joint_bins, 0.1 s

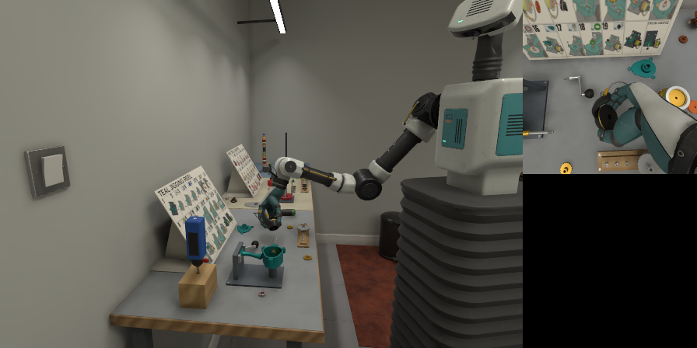R joints 28 16 83 26 -91 51, 547 -285 880, -10 61 -78, 69 -52 -50, 45, tips 15 17 124, 24 75 125, 6 77 125, -10 43 56, -22 42 51. Torso joints 390. Base. Camera 709 772 1300, -11 -97 -21, -99 12 -2

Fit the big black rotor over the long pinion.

130 127 126 132 123 140 79 128 128 128 128 128 128 128 128 128 128 128 128 128 128 128 128 128 128 128
